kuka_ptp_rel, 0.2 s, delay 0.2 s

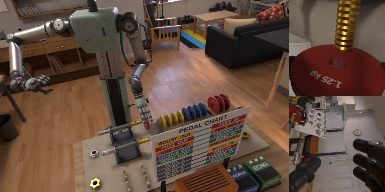R joints 36 85 -75 103 17 65 66, 441 -276 370, 18 98 4, -1 -4 100, 45, tips 0 -32 145, 23 31 146, 0 31 146, -23 31 147. L joints -13 10 -9 113 25 -63 7, 510 301 105, 58 20 -79, -75 -27 -61, 115, tips 0 69 145, 23 -77 145, 0 -63 148, -23 -78 145. Torso joints 922. Base. Camera 1453 372 980, -81 -5 -59, -1 100 -8

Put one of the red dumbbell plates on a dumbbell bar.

R: PTP_REL {A1 -0.05, A2 0.15, A3 -0.04, A4 0.18, A5 0.10, A6 -0.04, A7 -0.04}
R: GRIP(45.6)
L: PTP_REL {A1 0.62, A2 0.23, A3 -1.57, A4 -0.19, A5 2.05, A6 -0.10, A7 -0.64}
L: GRIP(100.0)
